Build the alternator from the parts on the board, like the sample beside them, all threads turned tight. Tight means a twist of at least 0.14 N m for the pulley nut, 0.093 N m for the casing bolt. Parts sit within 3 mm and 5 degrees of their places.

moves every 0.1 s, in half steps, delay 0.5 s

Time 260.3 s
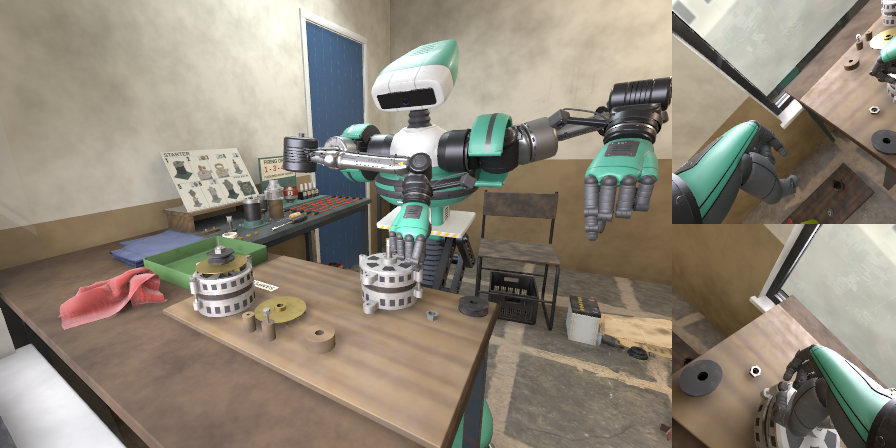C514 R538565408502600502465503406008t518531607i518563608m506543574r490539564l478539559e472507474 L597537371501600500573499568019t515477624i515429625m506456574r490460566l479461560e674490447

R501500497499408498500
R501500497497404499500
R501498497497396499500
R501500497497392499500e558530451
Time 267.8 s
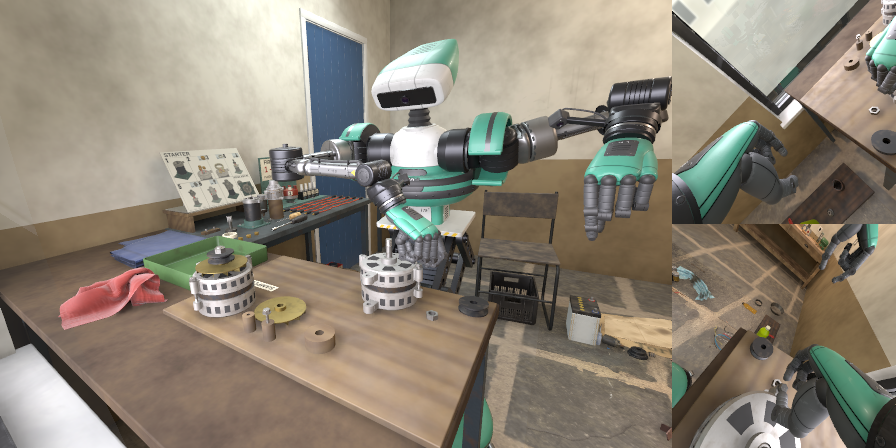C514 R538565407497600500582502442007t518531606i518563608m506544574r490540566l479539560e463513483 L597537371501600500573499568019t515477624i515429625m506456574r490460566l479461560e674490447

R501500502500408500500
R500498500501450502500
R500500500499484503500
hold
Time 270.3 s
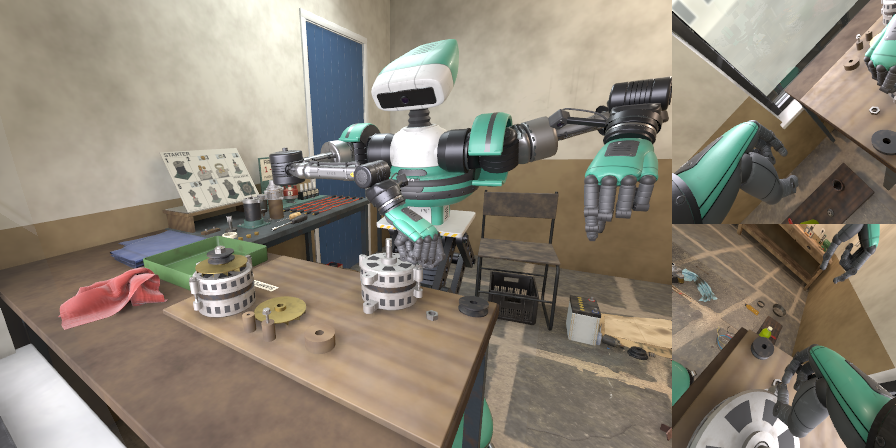C514 R538565407498600502572503430001t518535606i519558608m506544568r490541560l479540554e463516483 L597537371501600500573499568019t515477624i515429625m506456574r490460566l479461560e674490447

R499502503501612502500t501509495i503488493m500500498l500500499
R499502503501612502500
R501502502501592502500
R502500499501552502500t501509496i497492495
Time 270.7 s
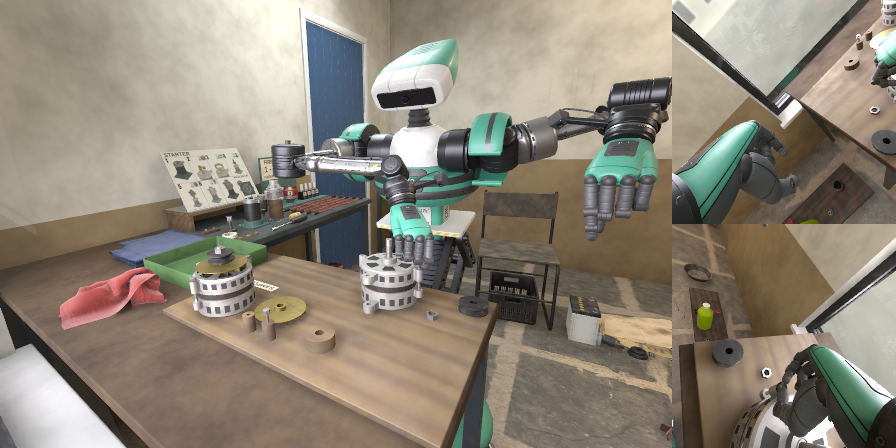C514 R538565407500600502502502400001t518535606i518558608m506545565r490542558l478541552e465511481 L597537371501600500573499568019t515477624i515429625m506456574r490460566l479461560e674490447

Rt501508496i495493496
hold
Rt502507496
R499502503t501504498i501495497e500490500
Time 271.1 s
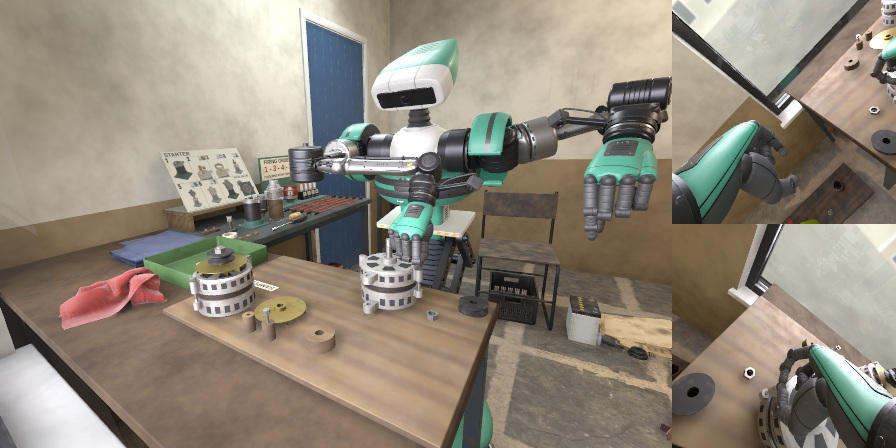C514 R538565408501600501431502427001t517535606i525556608m506545563r490543556l478541551e478513471 L597536371501600500573499568019t515477624i515429625m506456574r490460566l479461560e674490447

Rt500501499i502499499
Rt499499500i501500500
Rt499498500i500502500
Rt500497500i501503500
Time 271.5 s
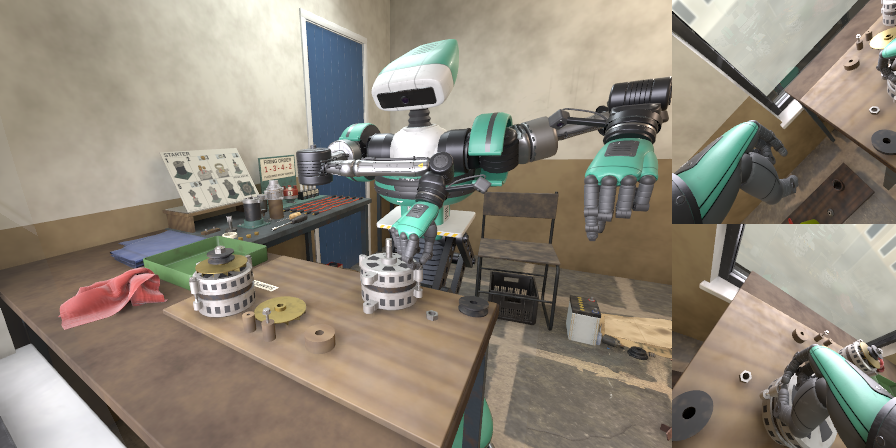C514 R538565408501600501422501438001t517535606i519557608m506545563r490543556l478541551e484515468 L598537371501600500573499568019t515477624i515429625m506456574r490460566l479461560e674490447

Rt500497501
Rt500498500i500505500m500499502r500499502l500500501
Ri498504500m500499506r500498503
Rt501500500m500498507r500497504l501498505
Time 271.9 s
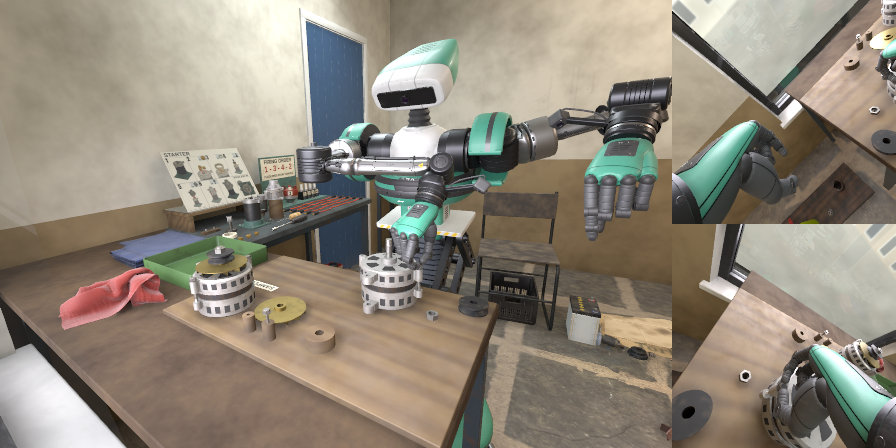C514 R538565408501600501422501438002t517534606i520557608m506545563r490543556l478541551e484513467 L597537371501600500573499568019t515477624i515429625m506456574r490460566l479461560e674490447

Ri498500500m500500506r500499506l501499503
R500498500500480500500m500500505l501498504
R500498500500440500500r500500504l501499503
R498498501499406498500m500500502
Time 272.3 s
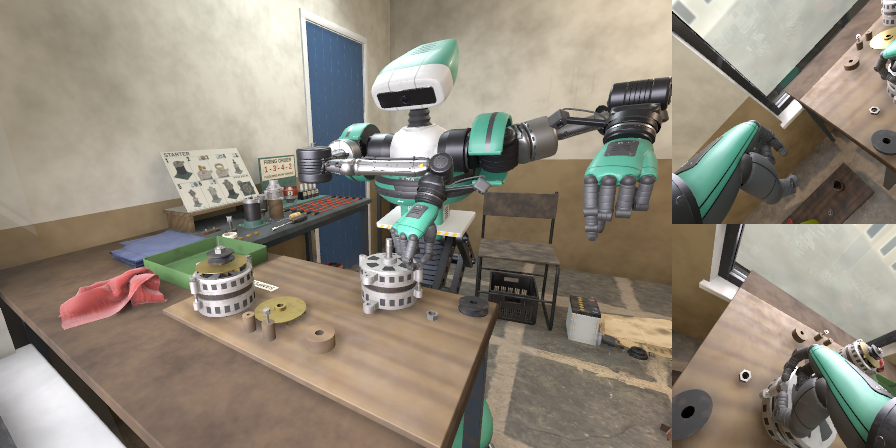C514 R538565408501600501422501438007t517531606i521562608m506544564r490542557l478541552e484513468 L597537371501600500573499568019t515477624i515429625m506456574r490460566l479461560e674490447

R498498501497392499500r500500502l500500502e419490555
R500498500497388499500
R502498499497388499500m500500501l500500501
R502498499499392498500e453502544
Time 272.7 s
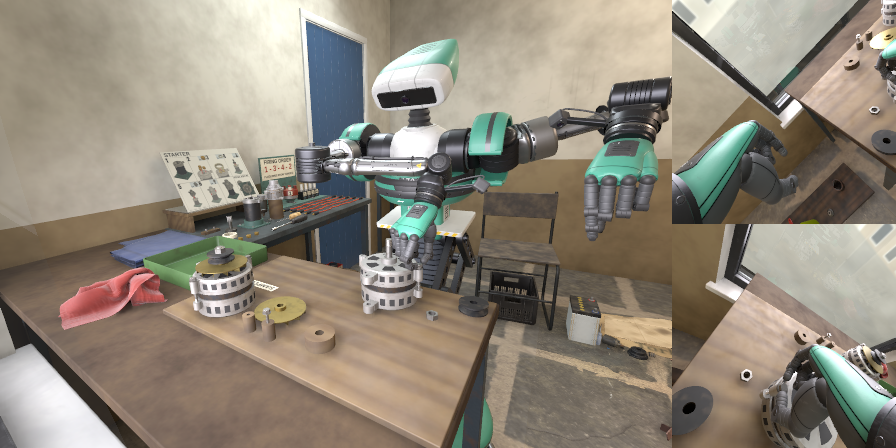C514 R538565408501600501428501430007t518531606i518563608m506543572r490541564l479539557e483513468 L598537371501600500573499568019t515477624i515429625m506456574r490460566l479461560e674490447

R502498499499398496500e469494531
R501496497499402496500
R501496497497404497500
R501498497497406499500
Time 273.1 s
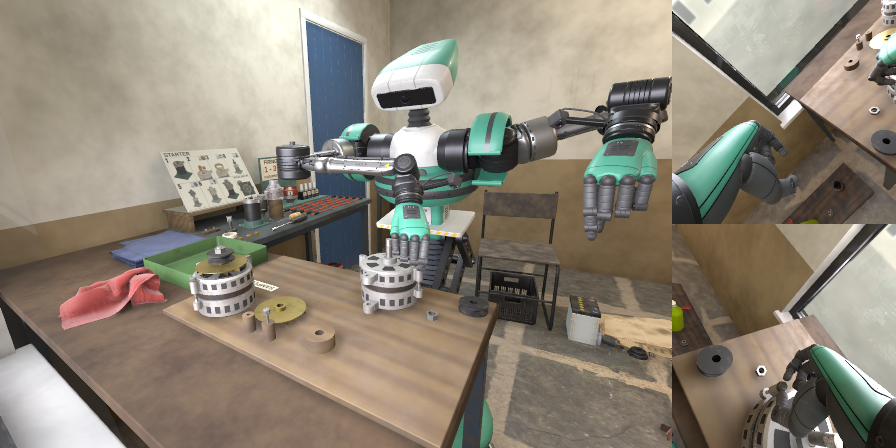C514 R538565407499600502496502400007t518531606i518563608m506543574r490540566l478539559e469512477 L597537371501600500573499568019t515477624i515429625m506456574r490460566l479461560e674490447

R501500497497404499500
R501500497500396500500
R502500499500390500500e563522447
R502498499497388499500
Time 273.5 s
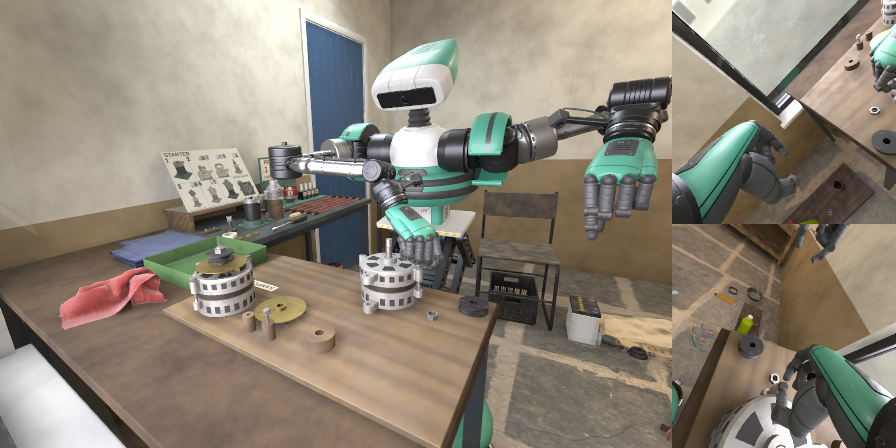C514 R538565407498600502563502422007t518531606i518563608m506543574r490540566l479539559e462512484 L597536371501600500573499568019t515477624i515429625m506456574r490460566l479461560e674490447

R502500499497388499500e588492440
R503500501498390501500
R501498502501420502500e581478460
R501500502501462502500
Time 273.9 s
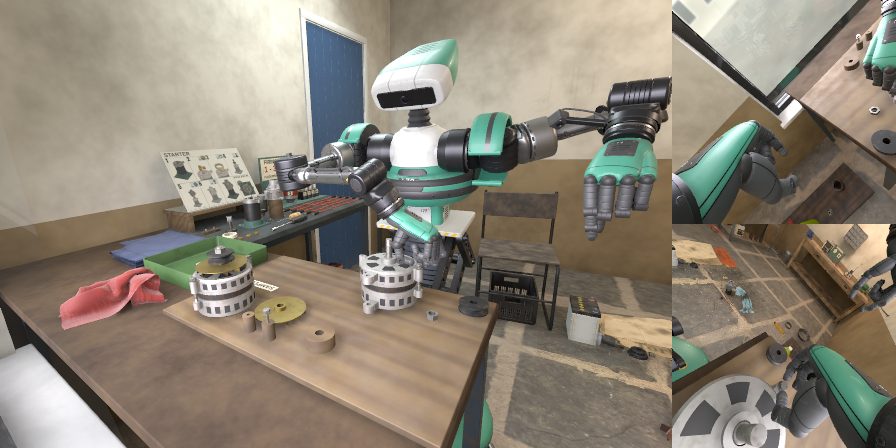C514 R538565407498600501598502482007t518531606i518563608m506543574r490540566l479539559e468519479 L597537371501600500573499568019t515477624i515429625m506456574r490460566l479461560e674490447

hold
hold
hold
hold
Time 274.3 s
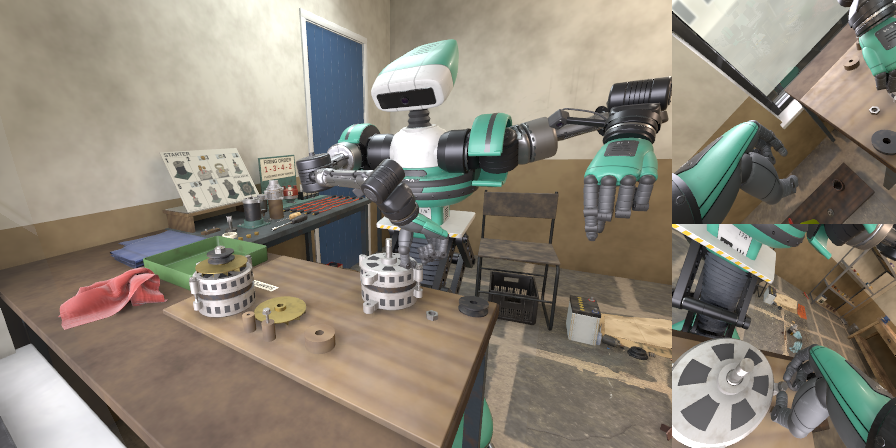C514 R539565407500600499583500555007t518531606i518563608m506543574r490540566l479539559e485519467 L597537371501600500573499568019t515477624i515429625m506456574r490460566l479461560e674490447

hold
R499500498
hold
hold
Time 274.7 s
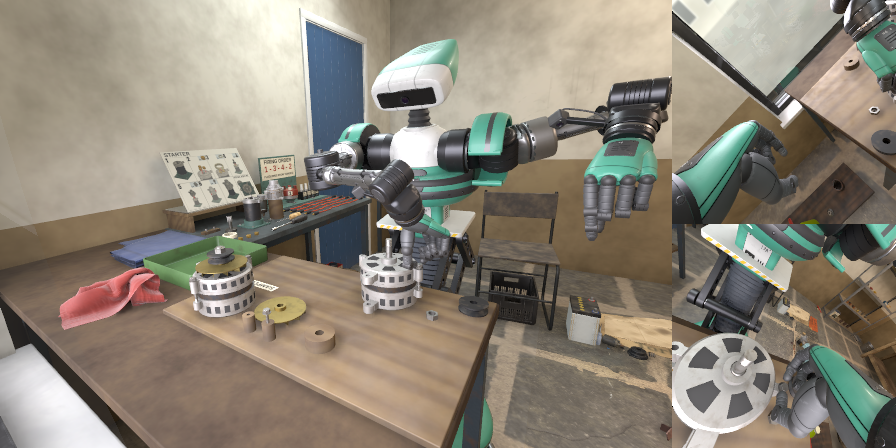C514 R539565408499600499578501562007t518531606i518563608m506543574r490540566l479539559e490517465 L597537371501600500573499568019t515477624i515429625m506456574r490460566l479461560e674490447

hold
Rt500504500i500496500
R503498501t500505500i500495500
R503498503499502498500i500495500
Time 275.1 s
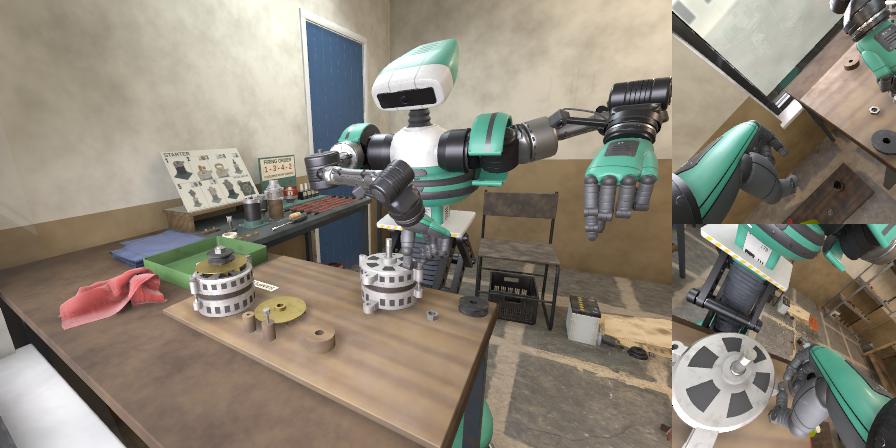C514 R539565407499600499578501562007t518531606i518563608m506543574r490540566l479539559e490517465 L597537371501600500573499568019t515477624i515429625m506456574r490460566l479461560e674490447

Ri500500499
Rt500498500i500498499
Rt501501498i501496498m500500499r500500499l500500499
R500500500500512500500i501495498m500500498r500500498
R500500500500552500500t500503498i501495498m500500497r500500497l500501498
R497500499500590500500t500504499i501495498
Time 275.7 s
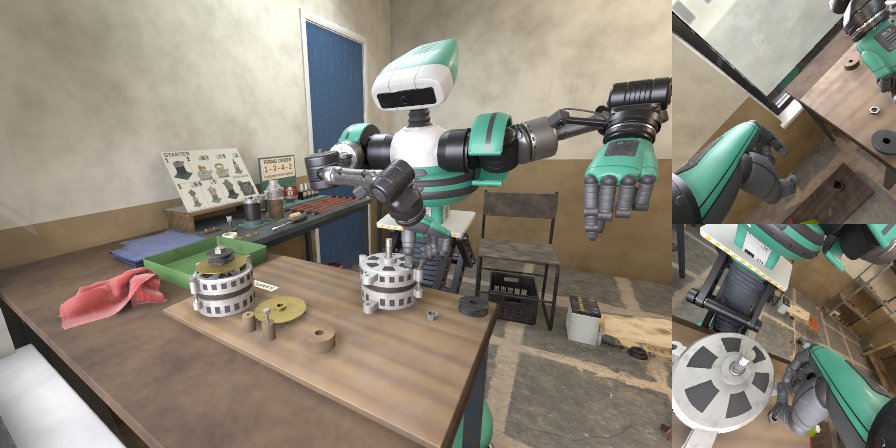C514 R539565407499600499578501562001t518535606i518559608m506543574r490540566l479539559e490517465 L598537371501600500573499568019t515477624i515429625m506456574r490460566l479461560e674490447

R496500501502608499500i501494498m500500498r500500498l501501498
R496500501502610499500t500505498i501493497m500501498
R499500503502610499500t501506497r500501498
R499500503500612500500t501507497i501492496m500500498l500500499
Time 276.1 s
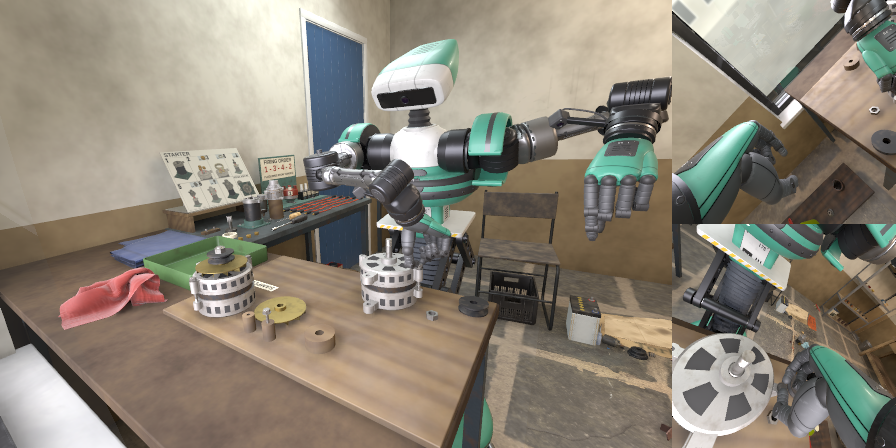C514 R539565407500600499580501559001t518534605i519558607m507543573r490540565l478539558e489518466 L598537371501600500573499568019t515477624i515429625m506456574r490460566l479461560e674490447

R498500505500612500500m500500498r500501498
R500500504500610500500t501508496i502491495m500500498l500500498
R500500506502608499500t501508496m500500498r500500498
R500502506502608499500t501509495i502490494m500500498r500500498l500501498
